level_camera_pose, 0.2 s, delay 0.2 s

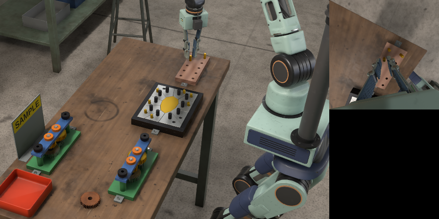R 141 1070 1740, 0 100 0, 94 0 35, 21. Base. Camera 1126, 2 62 79, 100 -3 0
R535767685500600500594500535021 B500500500

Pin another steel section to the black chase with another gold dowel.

R535769685500600500594500535021
